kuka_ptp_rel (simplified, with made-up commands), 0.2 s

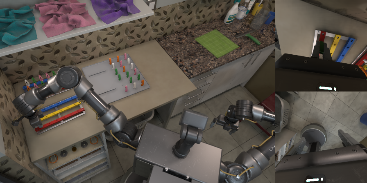R joints 113 40 -95 138 -84 19 -172, 387 -245 882, 0 0 -100, 0 -100 0, 110. L joints 155 50 62 92 58 34 -112, 5 758 915, 0 1 -100, 63 77 1, 11. Torso joints 573. Base. Camera -297 114 1977, 56 16 -81, 34 -94 6

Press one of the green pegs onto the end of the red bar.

R: PTP_REL {A1 0.10, A2 -0.22, A3 0.06, A4 0.06, A5 0.00, A6 0.12, A7 0.28}
L: PTP_REL {A1 -0.56, A2 1.21, A3 0.92, A4 -0.15, A5 -0.51, A6 -1.09, A7 -0.18}
L: GRIP(0.0)
